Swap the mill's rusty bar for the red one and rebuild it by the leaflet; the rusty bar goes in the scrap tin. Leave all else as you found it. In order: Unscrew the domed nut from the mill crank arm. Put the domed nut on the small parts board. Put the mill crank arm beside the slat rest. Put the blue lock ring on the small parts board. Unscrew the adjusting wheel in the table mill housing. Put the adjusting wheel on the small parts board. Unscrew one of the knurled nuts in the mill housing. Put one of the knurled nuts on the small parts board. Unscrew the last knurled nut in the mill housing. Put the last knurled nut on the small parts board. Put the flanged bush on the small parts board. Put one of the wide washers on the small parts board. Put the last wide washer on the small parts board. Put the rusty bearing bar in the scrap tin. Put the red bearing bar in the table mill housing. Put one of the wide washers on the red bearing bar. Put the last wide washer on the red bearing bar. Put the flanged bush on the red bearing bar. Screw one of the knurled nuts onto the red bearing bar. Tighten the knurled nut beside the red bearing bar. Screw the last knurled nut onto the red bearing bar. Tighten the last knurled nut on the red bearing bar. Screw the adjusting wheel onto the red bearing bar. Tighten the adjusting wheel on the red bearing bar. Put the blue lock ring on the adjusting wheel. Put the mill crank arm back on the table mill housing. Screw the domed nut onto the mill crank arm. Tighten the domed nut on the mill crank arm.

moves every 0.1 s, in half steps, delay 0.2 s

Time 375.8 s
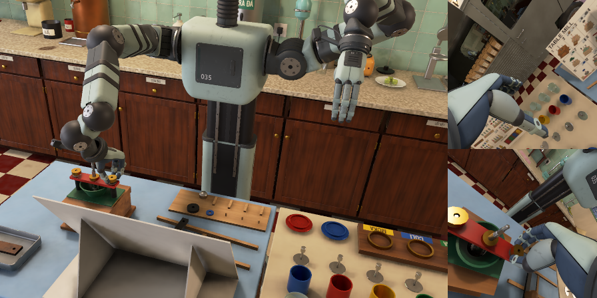C531 R435655467500600501553499585017t512525604i520554605m505555605r492536547e432574496 L567585440500600500525500597081t513510603i518411604m503411605r489410602e616551509

R501498502499494498500t499500500i499500500m500501500
R501498502497492500500t499500500i500501500
R501500502498492501500t500499500m500501500
R503500503500486500500i500500499
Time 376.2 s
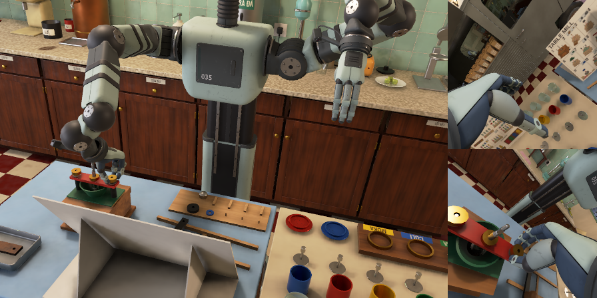C531 R436655467500600501552499585019t512524604i520555605m505556605r492536547e432573496 L567585440500600500525500597081t513510603i518411604m503411605r489410602e616551509

R501498504500450500500t500497500i500502500m500502500
R500498503499412498500t499494500i499505500m500505500r500499502
R500496503500394500500t500493500i500506500m500504500r500498505
R498498504500390500500t500496500i500504500r500498506
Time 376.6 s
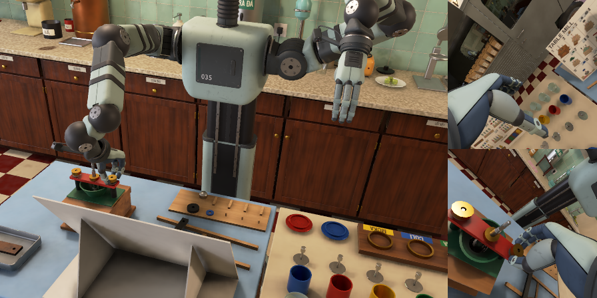C531 R436655466500600500527500596023t512522604i520557605m505558605r492536547e443570494 L567585440500600500525500597081t513510603i518411604m503411605r489410602e616551509

R498498504502392499500i500501500r500499505
R495498504502392499500m501500500r500500504
R495500504499392498500t501500500
R498500504499392498500r500500502e514456522
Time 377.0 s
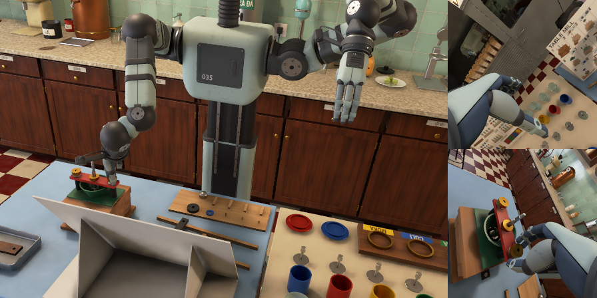C531 R436655466500600500456500590032t512517604i520562605m505562605r492534553e456564495 L568586439500600500525500597081t513510603i518411604m503411605r489410602e616551509

R500498503500392500500e489462521
R500498503500392500500
R500500503499392498500e473462521
R500500503499392498500
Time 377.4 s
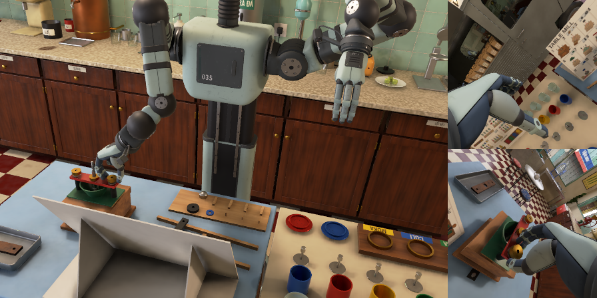C531 R436655467500600500404500529032t513517604i520561605m506562605r492534555e459554500 L568585440500600500525500597081t513510603i518411604m503411605r489410602e616551509

R498500501499392498500
R498498501499394498500
R500498503499404498500e439476527
R498498501499414498500e432482528
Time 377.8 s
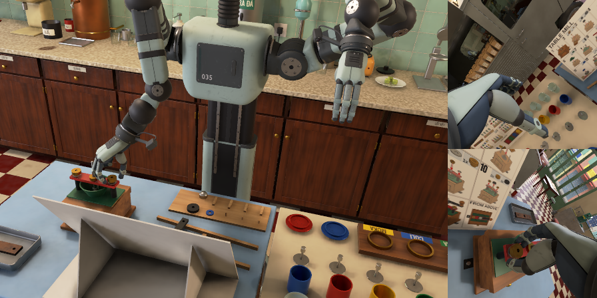C531 R436656467500600501414500449032t513517604i520561605m506562605r492534556e453545505 L567585440500600500525500597081t513510603i518411604m503411605r489410602e616551509

R498498501499420498500
R498500501500422497500
R498500501500422497500
R497500500499414498500
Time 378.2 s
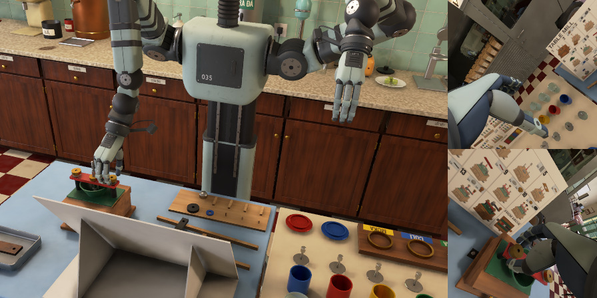C531 R436655467500600500472500404032t513517604i520561605m506562605r492534556e432541514 L568585440500600500525500597081t513510603i518411604m503411605r489410602e616551509

R498500501499404498500
R498500501499396498500
R498498501499392498500
R498500501499390498500
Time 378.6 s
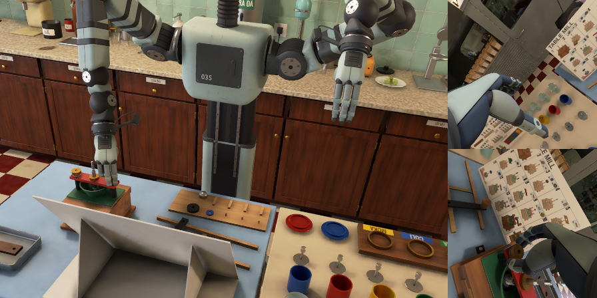C531 R436656467500600500528500404032t513517604i520561605m506562605r492534556e418545519 L567585440500600500525500597081t513510603i518411604m503411605r489410602e616551509

R498500501500390500500
R498500501500390500500
R500500503500390500500
R498500504500392500500
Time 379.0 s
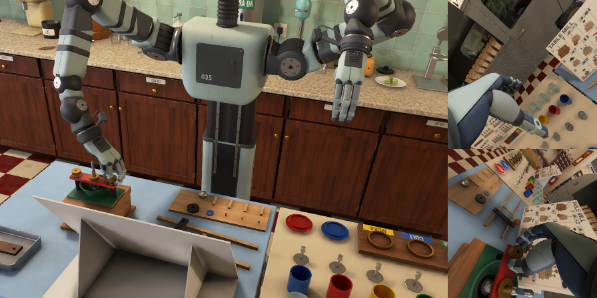C531 R435655466500600500594500465032t513517604i520561605m506562605r492534556e416554513 L567585440500600500525500597081t513510603i518411604m503411605r489410602e616551509

R498498504502392499500
R500498503502390499500
R500500503500390500500
R498500504500392500500
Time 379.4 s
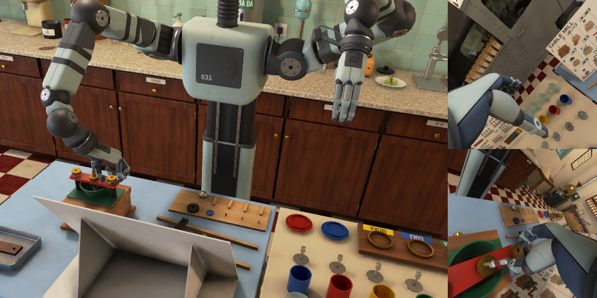C531 R435655466500600500589500546032t513517604i520561605m506562605r492534556e425564502 L567585440500600500525500597081t513510603i518411604m503411605r489410602e616551509

R500498506500394500500
R501498504500414500500
R500498503500456500500
R498498504500488500500
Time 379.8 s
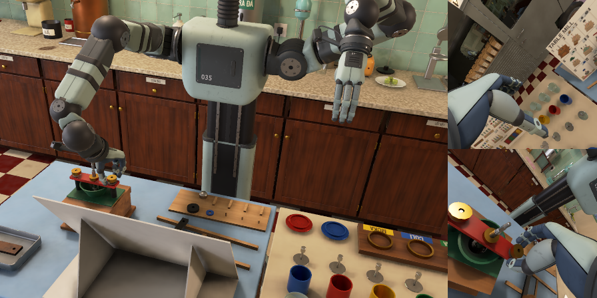C531 R435656466500600500537500593032t513517604i520561605m506562605r492534556e438568496 L567585439500600500525500597081t513510603i518411604m503411605r489410602e616551509

R495500504
hold
hold
Rt500503500i500498500m500497500
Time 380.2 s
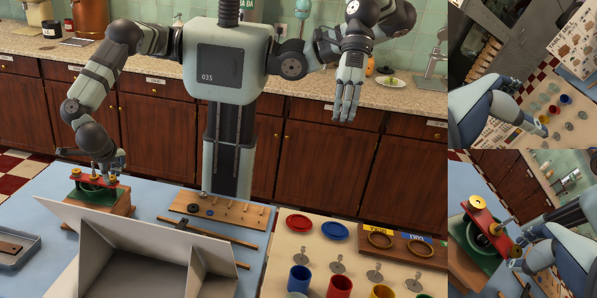C531 R435655466500600500517500599032t513517604i520561605m506562605r492534556e444569494 L567585440500600500525500597081t513510603i518411604m503411605r489410602e616551509

Rt500505500i500496500m500495500
Ri500496500m500495500
Rt500504500i500496500m500495500
Rt500504500i500496500m500495500
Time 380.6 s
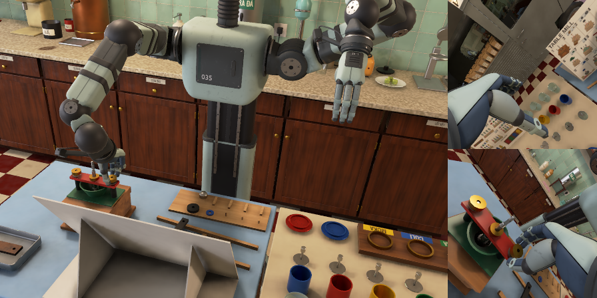C531 R435655466500600500517500598028t513519604i520560605m506559605r492534556e444569494 L568585439500600500525500597081t513510603i518411604m503411605r489410602e616551509

Rt500504500i500496500m500495500
Rt500499500i500499500m500499499
Rt500507498i499498499m499496498r500500499
Rt501514496i499494498m499493497r500500497
Rt502520493i499491497m499490496
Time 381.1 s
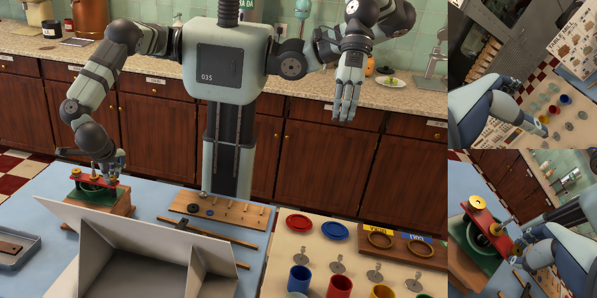C531 R436655466500600500517500598021t513522605i520556605m506555606r492534556e444569494 L568585440500600500525500597081t513510603i518411604m503411605r489410602e616551509

R498500504500522500500t502518494
R498500504500564500500t503518494i499491497m500490496r500500498
R498500504500596500500r500500498
R500500506500608500500r500500498
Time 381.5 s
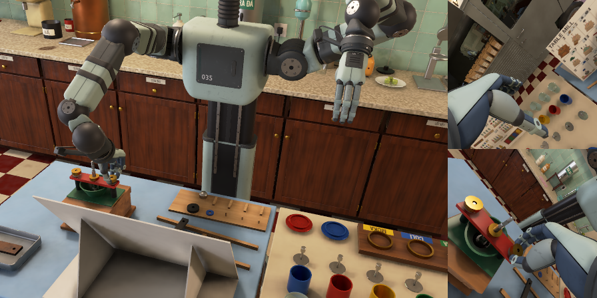C531 R436656466500600500530500595017t512524604i520555605m505554605r492534553e442569495 L568586439500600500525500597081t513510603i518411604m503411605r489410602e616551509

R501500504500610500500r500500498
R501500504500610500500
R501500504500612500500r500500498
R503500503500610500500
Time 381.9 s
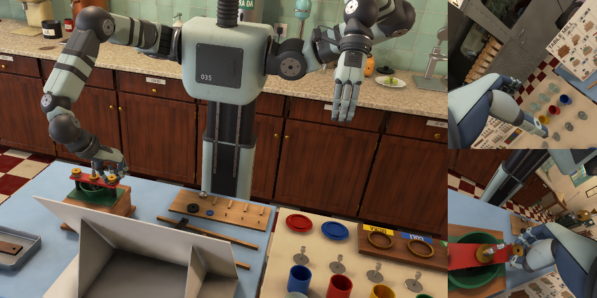C531 R435656466500600500594500534017t512524604i520554604m505554605r492534550e422562505 L567585440500600500525500597081t513510603i518411604m503411605r489410602e616551509

R503500503500610500500
R503498503501610502500m500492497r500501498
R503500503501610502500
R503500503500610503500
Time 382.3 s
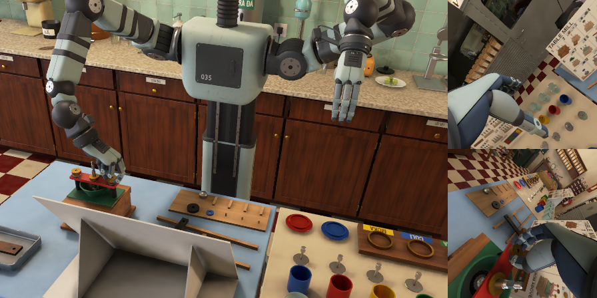C531 R435656466500600500593500462017t512524604i520554604m505553605r492534549e416554513 L567585440500600500525500597081t513510603i518411604m503411605r489410602e616551509

R504498505500610503500
R503500503500610503500
R503500503500602500500e542482484
R503500503498590501500e530496482
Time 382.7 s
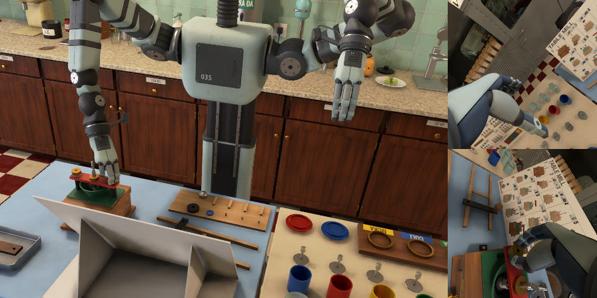C531 R435656466500600501534501406018t512524604i520554604m505554605r492535547e417546519 L567585440500600500525500597081t513510603i518411604m503411605r489410602e616551509

R503500503500582503500e547500469
R501500504501580502500
R501500502501580502500e595506451
R501500502500582503500
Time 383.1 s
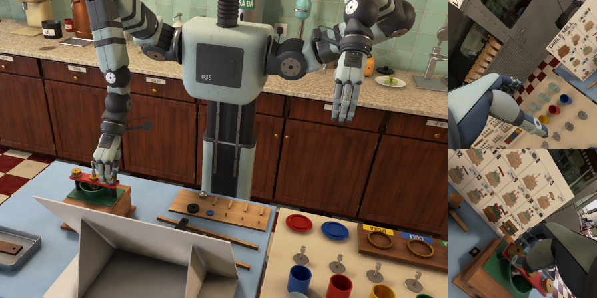C531 R435656467501600500460501408017t512524604i520554604m505554605r492535547e431543513 L567585440500600500525500597081t513510603i518411604m503411605r489410602e616551509

R500500500500592503500
R500500500501604502500
R499498498500610503500
R497498500500610503500t504519494r500501500e530546468
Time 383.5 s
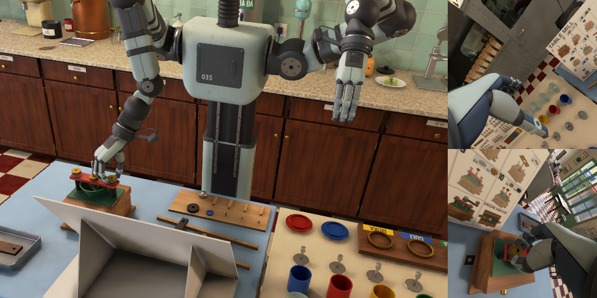C531 R436656467501600500416501446018t512524604i520554604m505554605r492535547e444545506 L568585440500600500525500597081t513510603i518411604m503411605r489410602e616551509

R497498500500610503500
R497498500501612502500
R497498500501612502500
R497498500500610503500
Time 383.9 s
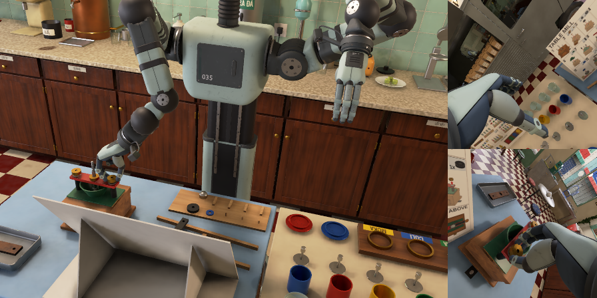C531 R436656467500600500403500525018t512524604i520554604m505554605r492536547e452554499 L568585440500600500525500597081t513510603i518411604m503411605r489410602e616551509

R496498501498610501500e510554478
R496498501498610501500e502548485
R497498500498610501500t506519493i498492498e484546488
R497500503498610501500e455534494
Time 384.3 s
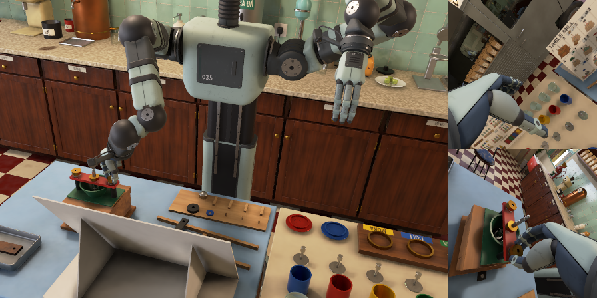C531 R436656467500600500454500589018t511524604i520554604m505554605r492536547e452566494 L568585439500600500525500597081t513510603i518411604m503411605r489410602e616551509

R497500503500610500500e425522505
R497500503499606498500e401516518
R497500503499570498500
R498500504500526500500t502518494i499490497
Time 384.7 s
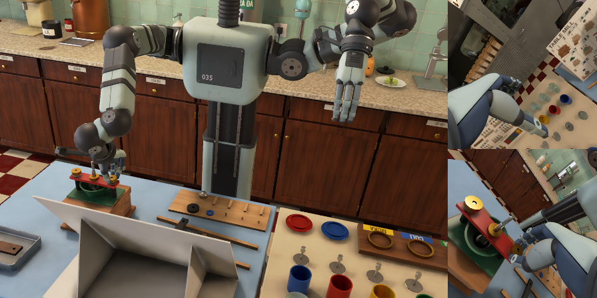C531 R436656466499600500534500594017t514525604i519555605m505554605r492536547e442572493 L568586439500600500525500597081t513510603i518411604m503411605r489410602e616551509

hold
R498500504500500500500
Rt502514496i499492498m500492497
R498500504499498498500t501506499i499497499m500497499
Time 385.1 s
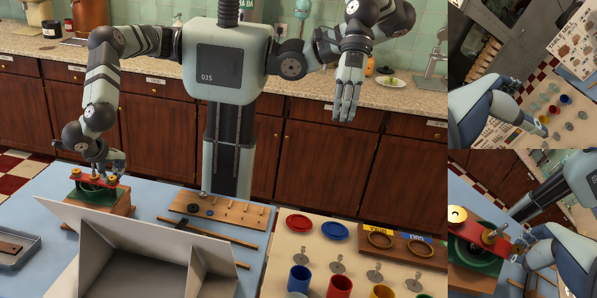C531 R436656466499600501553500585017t514524604i520555605m505554605r492536547e432574496 L568585439500600500525500597081t513510603i518411604m503411605r489410602e616551509

R498500504499496498500t500500499i500501500m500501500
R498500504500494500500t500500499
R498500504500494500500t500500499i500501500m500501500
Rt501500500i500501500m500501500
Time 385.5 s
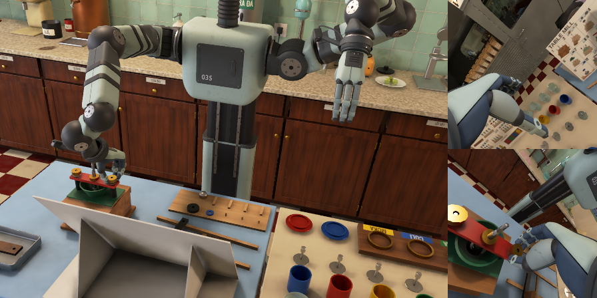C531 R436656467500600501552499586021t513522604i520556605m505555605r492536547e433574496 L567585440500600500525500597081t513510603i518411604m503411605r489410602e616551509

R500500503499490498500t500498500i500503500m500503500
R498498504499454498500t500495501i500505500m500507500r500499502
R498498504500414500500i500505500m500507499r500499504
R501496502500396500500i500503500r500499504
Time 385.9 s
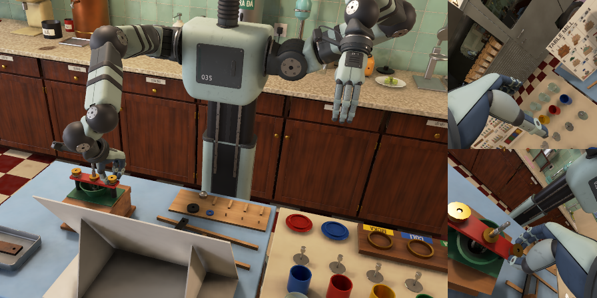C531 R436656466501600500544500590024t514521604i520558605m505557605r492536547e434574495 L567585440500600500525500597081t513510603i518411604m503411605r489410602e616551509

R501496502500392500500t499498500i500501500m500501500r500499505
R498498504500392500500i500499500r500499504
R495500504499392498500r500499504e563452517
R495500504499392498500m500499500
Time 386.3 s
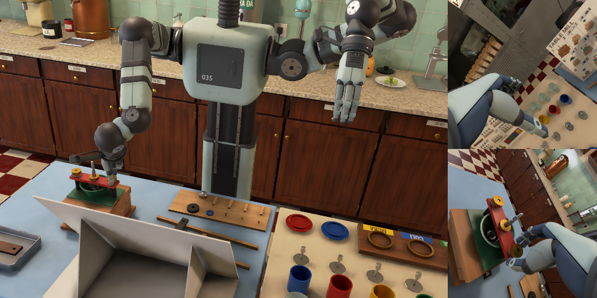C531 R436656466500600500468500595033t513517604i520562605m505563605r492534552e452567494 L568586439500600500525500597081t513510603i518411604m503411605r489410602e616551509

R498500504499392498500e516458521
R501498504500392500500e483464517
R498498501500392500500
R498500501499392498500e476462521
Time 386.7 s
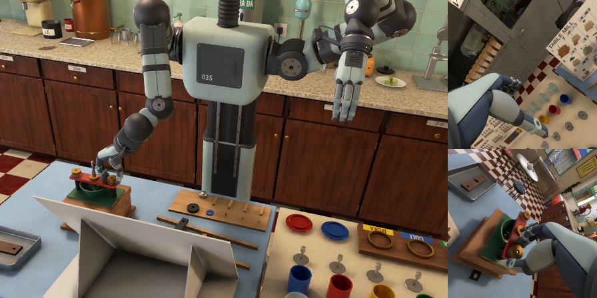C531 R436656467500600500408500540032t513517604i520561605m505562605r492534555e461556498 L568585440500600500525500597081t513510603i518411604m503411605r489410602e616551509

R500500503499392498500
R500498503499392498500e459468523
R500498503499394498500
R498500501499402498500e439476524
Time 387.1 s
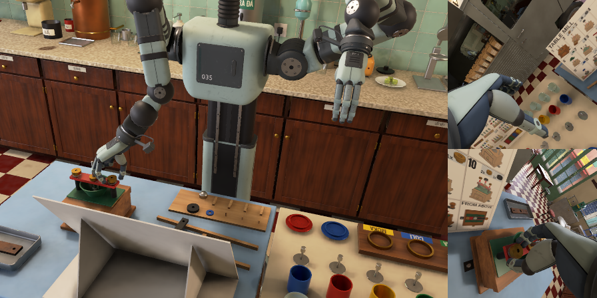C531 R436656467500600501408500460032t513517604i520561605m505562605r492534555e456547503 L567585440500600500525500597081t513510603i518411604m503411605r489410602e616551509

R498500501499412498500e437482526
R500498500499420498500
R498498501499422498500
R498498501499422498500
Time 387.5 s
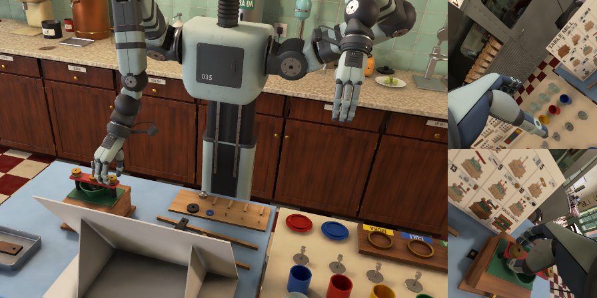C531 R436656467500600501457500410032t513517604i520561605m505562605r492534555e443542509 L567585440500600500525500597081t513510603i518411604m503411605r489410602e616551509

R498500501499416498500
R498500501499406498500
R498500501499396498500
R497500500500392500500
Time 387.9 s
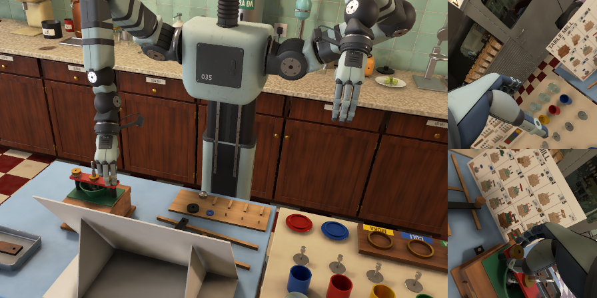C531 R436656467500600500526500403032t513517604i520561605m505562605r492534555e419545519 L567585440500600500525500597081t513510603i518411604m503411605r489410602e616551509

R498500501500390500500
R498498501499390498500
R498500501500390500500
R498500504500390500500
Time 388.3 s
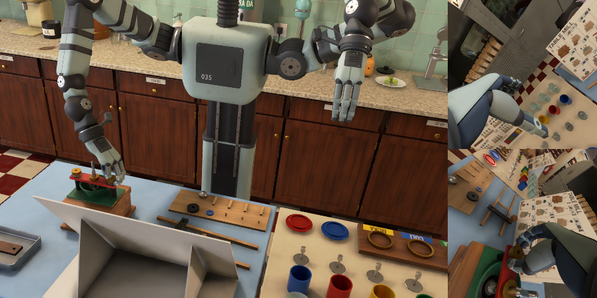C531 R436656466500600500583500445032t513517604i520561605m505562605r492534555e415550518 L567585440500600500525500597081t513510603i518411604m503411605r489410602e616551509

R500500503502390499500
R500500503502392499500
R498500504500392500500
R498498504500392500500
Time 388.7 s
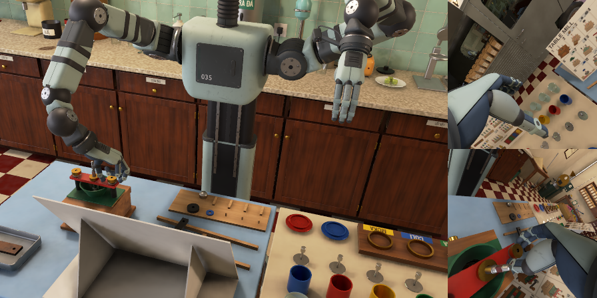C531 R435656466500600500597500525032t513517604i520561605m505562605r492534555e419559508 L567585440500600500525500597081t513510603i518411604m503411605r489410602e616551509

R500498503500392500500
R501498504500392500500
R501498504500408500500
R500498503500452500500
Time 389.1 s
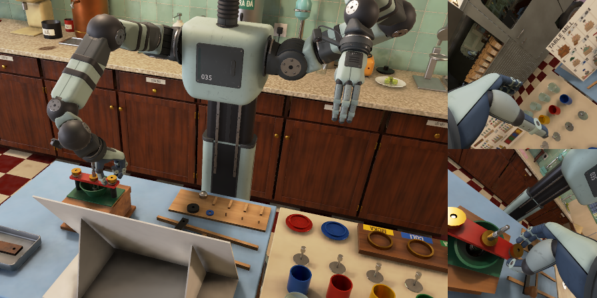C531 R435656466500600500538500592032t513517604i520561605m505562605r492534555e437568496 L567585440500600500525500597081t513510603i518411604m503411605r489410602e616551509

R498500504500488500500
hold
hold
hold
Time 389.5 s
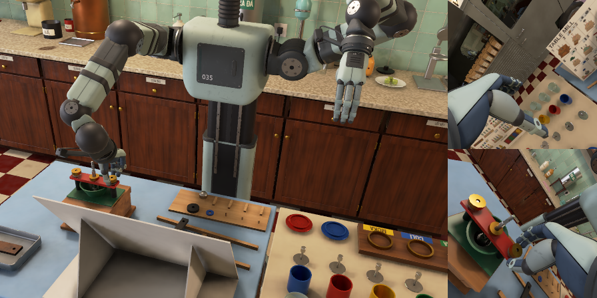C531 R436656466500600500517500598032t513517604i520561605m505562605r492534555e444569494 L568585440500600500525500597081t513510603i518411604m503411605r489410602e616551509

R500498503500500500500m500499500
Rt500504500i500496500m500496500
Rm500495500
Rt500504500i500496500m500495500
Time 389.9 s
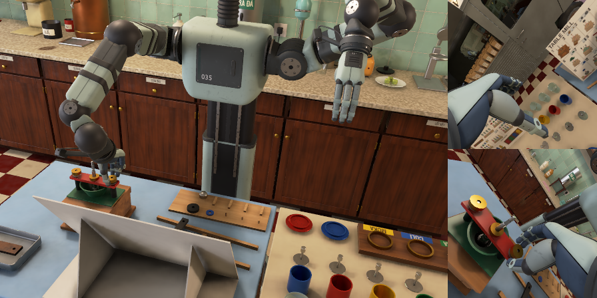C531 R435656466500600500517500598032t513517604i520561605m505561605r492534555e443569494 L567585440500600500525500597081t513510603i518411604m503411605r489410602e616551509

Rt500504500i500496500m500495500
Rt500504500i500496500m500495500
Ri500496500m500501500
Rt500499500i501500500m500499499
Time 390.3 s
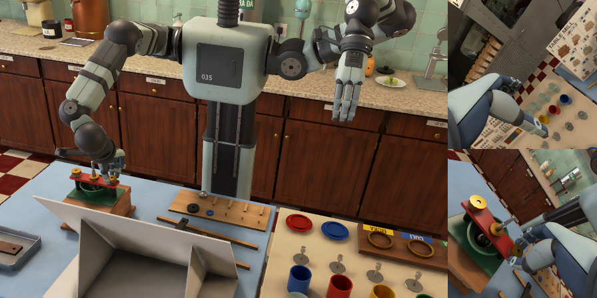C531 R435656466500600500518500598022t513522604i520556605m505556605r492534555e443569494 L567585440500600500525500597081t513510603i518411604m503411605r489410602e616551509

Rt500506498i500497499m500496498r500500499
Rt501512496i499494498m500492497r500500497
R500500503500502500500t501513496
R500500503500538500500t501512497i499494498m500492497
R500500503500582500500r500500498
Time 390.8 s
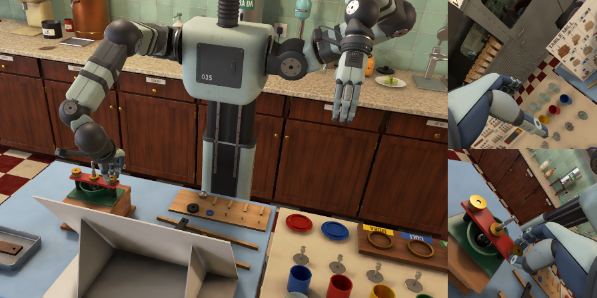C531 R435656466500600500518500598018t513524604i520555605m505556605r492534554e443569494 L567585440500600500525500597081t513510603i518411604m503411605r489410602e616551509

R498500504500604500500t500511497r500500498
R501500504500610500500r500500498
R503500503500610500500t501512497r500500498
R501500502500610500500r500500498
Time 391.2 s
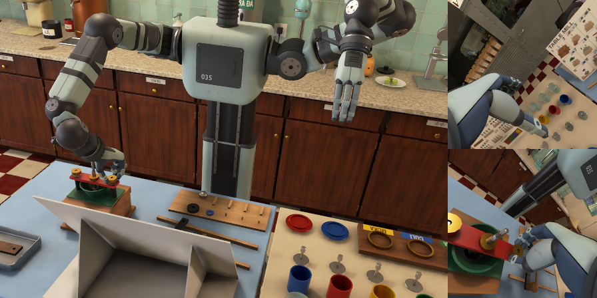C531 R435656466500600500571500571018t513524604i520554605m506555605r492534551e430567498 L567585440500600500525500597081t513510603i518411604m503411605r489410602e616551509

R501500502500610500500r500501498
R501500502498610501500m499493498r500501498
R501500502500608503500t501516496i499494499m499492498
R501500502500608500500t501518494m499491497r500501499
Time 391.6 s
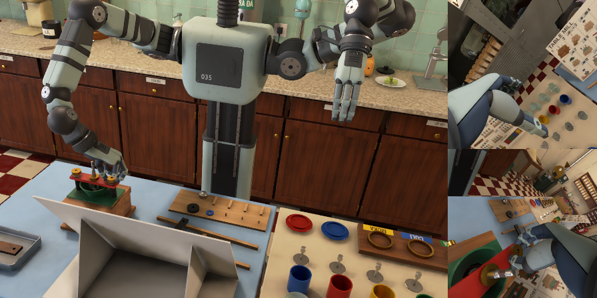C531 R435656467500600500600500494018t513523604i520554604m506555605r492534549e419558508 L567585440500600500525500597081t513510603i518411604m503411605r489410602e616551509

R501500502500610500500t501519494i499493499r500501499
R501500502500610500500i499494498
R501500502501610502500r500501499
R501500502501608502500e546474489
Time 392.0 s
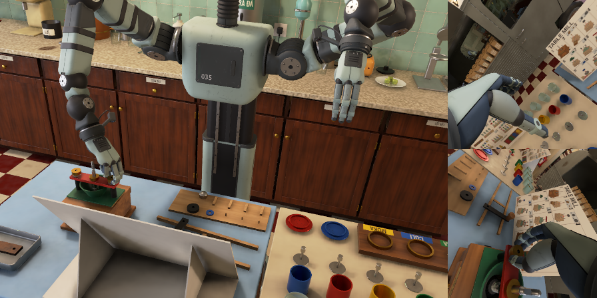C531 R435656467500600500563500422017t512524604i520553605m505555605r492536547e415549518 L567585440500600500525500597081t513510603i518411604m503411605r489410602e616551509

R500502503500598503500e539486484
R500502503500586503500e536498477
R498500501501580502500e561500463
R498500501501580502500t503517495i498493498m500489496
